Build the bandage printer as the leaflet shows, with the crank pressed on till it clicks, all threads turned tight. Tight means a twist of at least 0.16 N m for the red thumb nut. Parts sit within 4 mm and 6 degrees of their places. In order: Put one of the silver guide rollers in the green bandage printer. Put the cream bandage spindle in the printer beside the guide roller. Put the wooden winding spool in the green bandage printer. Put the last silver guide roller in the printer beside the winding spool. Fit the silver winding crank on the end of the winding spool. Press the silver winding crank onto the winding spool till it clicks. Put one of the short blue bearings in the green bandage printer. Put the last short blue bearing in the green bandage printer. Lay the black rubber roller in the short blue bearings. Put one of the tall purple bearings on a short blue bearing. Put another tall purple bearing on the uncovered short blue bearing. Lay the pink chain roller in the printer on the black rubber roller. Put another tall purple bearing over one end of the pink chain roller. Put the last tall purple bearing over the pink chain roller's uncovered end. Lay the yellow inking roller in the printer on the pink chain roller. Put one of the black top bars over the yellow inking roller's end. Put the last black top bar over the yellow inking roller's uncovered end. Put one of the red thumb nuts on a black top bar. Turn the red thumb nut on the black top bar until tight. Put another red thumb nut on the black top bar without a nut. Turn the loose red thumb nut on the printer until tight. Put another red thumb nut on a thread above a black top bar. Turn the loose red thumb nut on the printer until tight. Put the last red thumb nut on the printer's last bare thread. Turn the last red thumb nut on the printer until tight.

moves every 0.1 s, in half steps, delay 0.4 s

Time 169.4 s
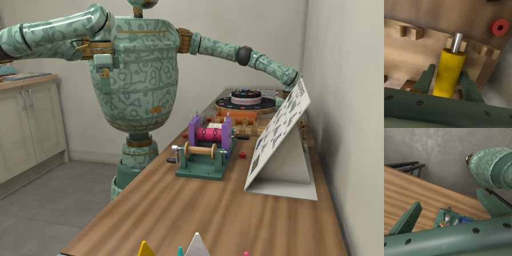C518 R436546464500600500468500595110e366506462 L603602553500600500596500473038e564528611

L499468502
L498444499
L497424498500502500500e509460512
L488412493500506500500e509454512
L474404484499514502500e507458507
L457408474499522502500e505462503
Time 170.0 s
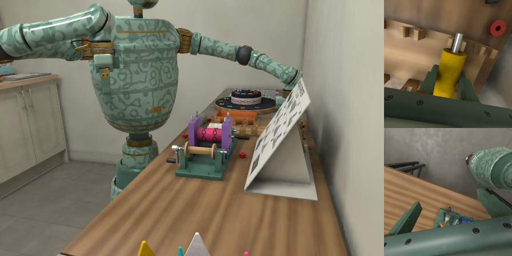C518 R437546464500600500468500595110e366506462 L603601554500600500596500473037e564526612

L440422461500530500500e504466490
L425440450502538501500
L417454444502544501500
L412468441500546500500
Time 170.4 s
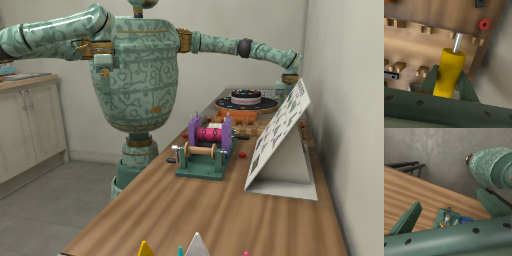C518 R436546464500600500468500595110e366506462 L601582552500600500595499468037e566518615

L409478442500546500500
L407484441500546500500
L407486441499546502500
L410486440499546502500
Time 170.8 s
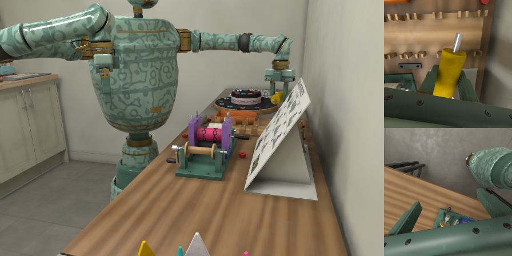C518 R436546464500600500468500595110e366506462 L589569543500600500585500448037e566512611

L410486440500546500500
L407486441500546500500
L407486441500546500500
L410486440500546500500
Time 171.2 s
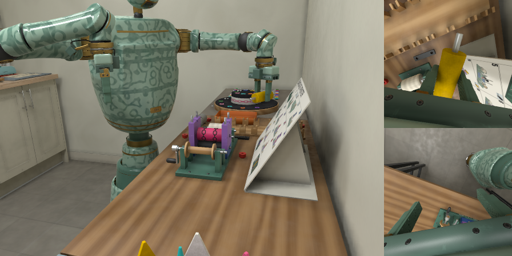C518 R436546464500600500468500595110e366506462 L567565529501600500559500419037e565511601

L412486441500546500500
L409486442499546502500
L409486442497546501500
L416496446498542499500
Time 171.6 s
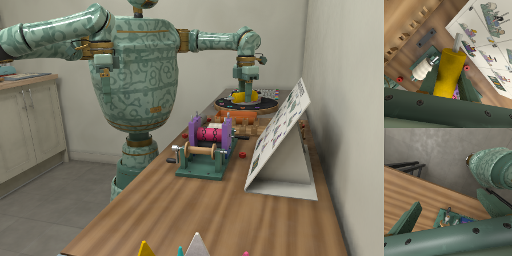C518 R436546464500600500468500595110e366506462 L550562518501600500533500405037e561511587

L426514452500538500500
L444530466499528502500
L469542481497516501500
L490536494
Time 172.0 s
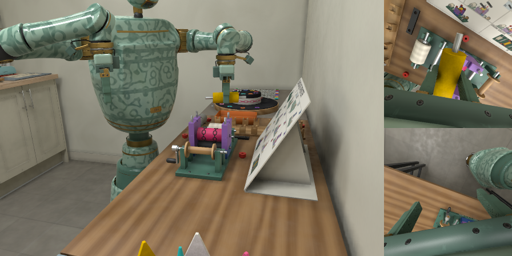C518 R436546464500600500468500595110e366506462 L531560505500600501498501400037e552510571

L497518501
L499502502500500500500
hold
L500498500
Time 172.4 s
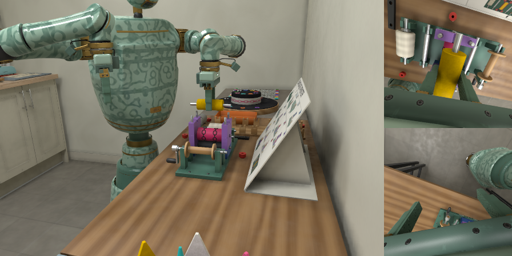C518 R436546463500600500468500595110e366506462 L516565495501600500473500404037e544515561

hold
L500504500
L502512501500498500500
L504520500
L503522499500498500500
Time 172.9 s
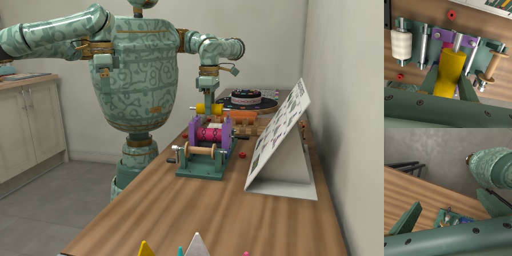C518 R436546464500600500468500595110e366506462 L516568495501600500472500404037e544517561

L500524500
L499526502
L499524502
L500520500
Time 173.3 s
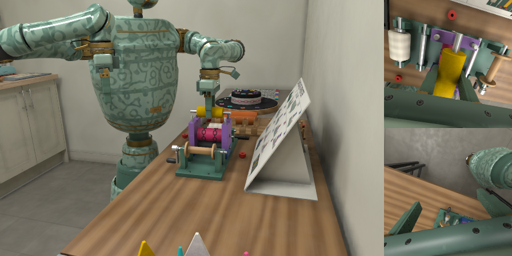C518 R436546464500600500468500595110e366506462 L517571495501600500473500404037e544519561

L499518502
L499516502
L502512501
hold
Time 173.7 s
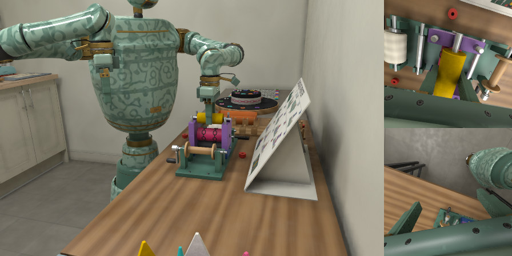C518 R436546464500600500468500595110e366506462 L516576495501600500474500404037e543522561

hold
L499502502500500500540
L499502502500500500540
L499502502500500500540
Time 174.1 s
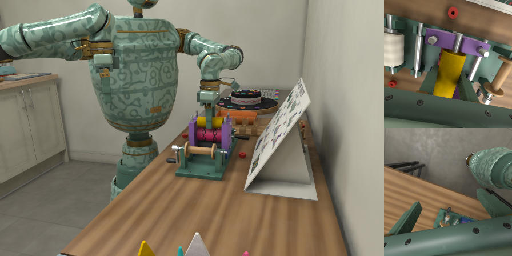C518 R436546464500600500468500595110e366506462 L517580495501600500473500404037e543525562

L500498500500500500532
hold
hold
L500496500
L499478502
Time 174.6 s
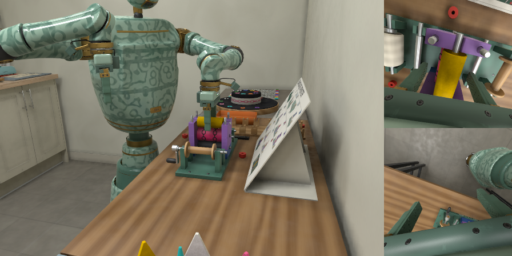C518 R436546464500600500468500595110e366506462 L517580495501600500473500404078e543525562

L502454504500496500500
L508432514500488500500
L517422527500476500500
L529436544500460500500
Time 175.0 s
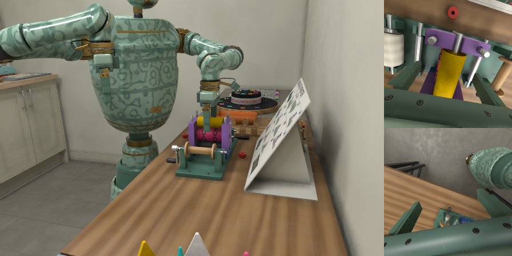C518 R436546464500600500468500595110e366506462 L517580495501600500473500404101e543525562

L539458559500446500500
L545480568502440501500
L549492570502436501500
L549502570503434499500
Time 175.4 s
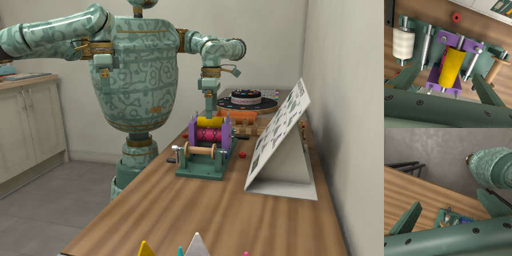C518 R436546464500600500468500595110e366506462 L518567497501600500482500402101e547516564

L549504570502434501500
L548510571502434501500
L548518571500436500500
L547532569500436500500
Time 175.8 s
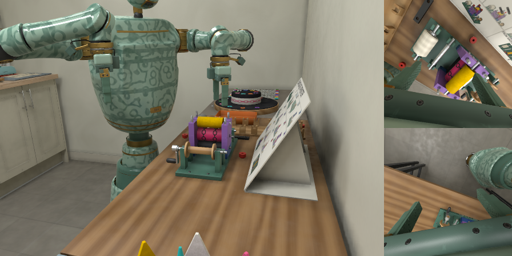C518 R436546464500600500468500595110e366506462 L528561510501600500525499403101e556508577

L545544568502436501500
L541564560502444501500
L535580550501454498500
L525590536501466498500
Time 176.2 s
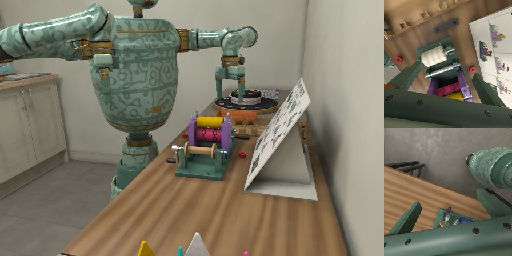C518 R436546464500600500468500595110e366506462 L538564525501600500567499426101e563506593

L514594523500478500500
L507580511500490500500
L503558507
L499530502
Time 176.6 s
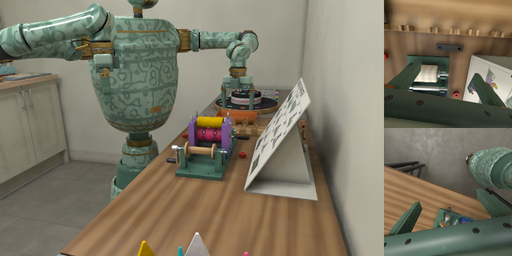C518 R436546464500600500468500595110e366506462 L547577538501600500592499460101e566511606

hold
hold
hold
hold
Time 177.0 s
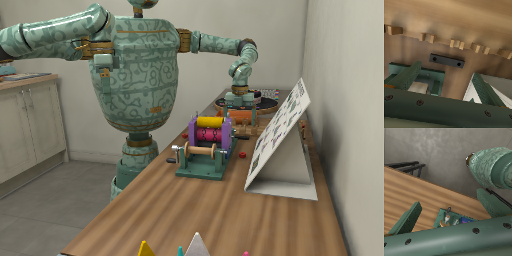C518 R436546464500600500468500595110e366506462 L549594541501600501595499470101e565520609

L500516500
L498534499
L497544501500498500500
L499546502
L499540502500500500500
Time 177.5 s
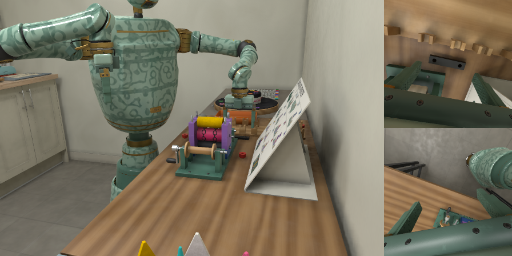C518 R436546464500600500468500595110e366506462 L549595541501600501595499469101e565521608

L499528502
L500514500
hold
hold
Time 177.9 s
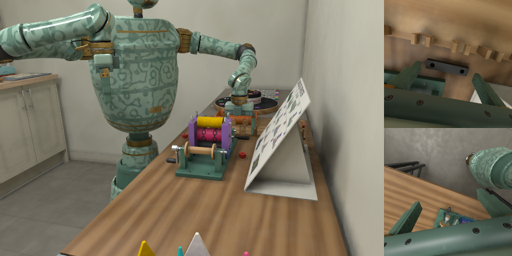C518 R436546464500600500468500595110e366506462 L549604541501600501595499470101e564526607

L499498502500500500481
hold
L500500500
hold
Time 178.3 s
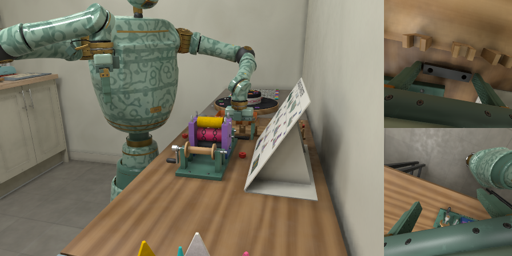C518 R436546464500600500468500595110e366506462 L549608541501600501595499470101e564528607

L500496500
L500476500500500500492
L498450499
L496420495500504500500
L496398491500510500500
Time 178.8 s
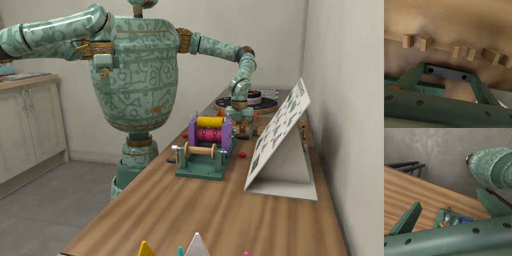C518 R436546464500600500468500595110e366506462 L549608541501600501595499470089e563528607

L494390480500518500500
L487394468502530501500
L481402451502544501500
L478414437502554501500
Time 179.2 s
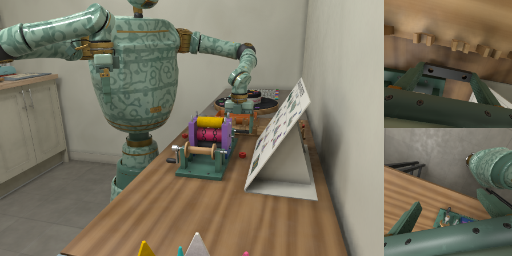C518 R436546464500600500468500595110e366506462 L548598541501600501595499469089e565523608

L474434428500562500500
L470452423500568500500
L470470423498568499500
L471480421498568499500
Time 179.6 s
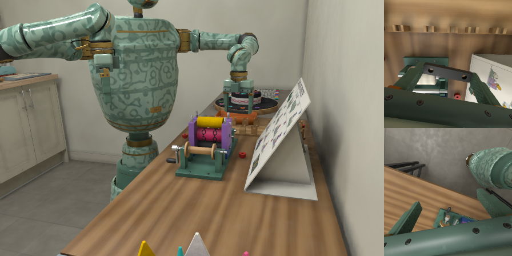C518 R436546464500600500468500595110e366506462 L546578535501600501588499453089e565511602

L471490421497568501500
L471498421497570501500
L473502422498568499500
L473504425498566499500
